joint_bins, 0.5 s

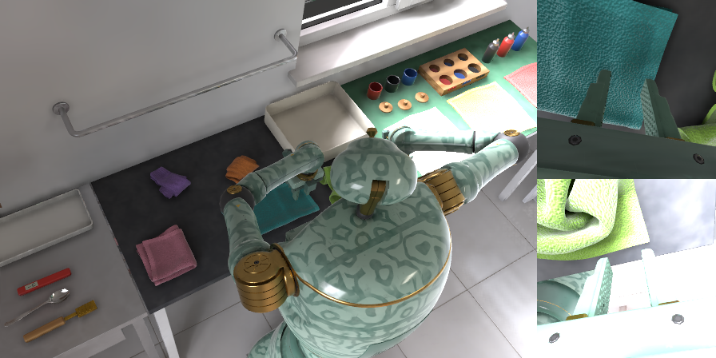R joints 30 84 -54 126 90 -82 68, 309 -386 63, 0 0 -100, -1 -100 0, 32. L joints 69 -10 -92 68 94 -99 110, 403 -119 32, 0 -1 -100, -1 -100 0, 32. Torso joints 348. Base. Camera -288 493 1451, 46 -32 -83, -49 -87 6

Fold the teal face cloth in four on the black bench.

128 128 128 128 128 128 128 74 126 127 127 124 125 131 125 75 128 128 128 128
